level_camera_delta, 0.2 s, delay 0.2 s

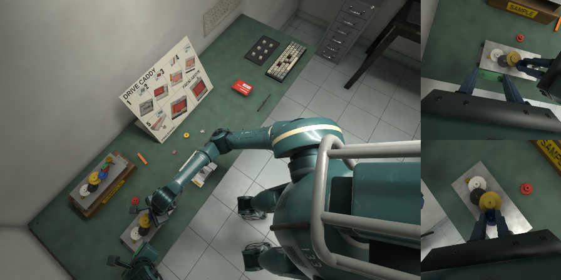R -242 888 66, -39 90 -20, -47 -1 88, 21. L -257 821 -54, -37 89 27, 58 -1 81, 53. Base. Camera 961, -2 91 41, 100 2 0

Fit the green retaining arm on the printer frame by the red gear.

R500501500500500500515 L500500500500500500489
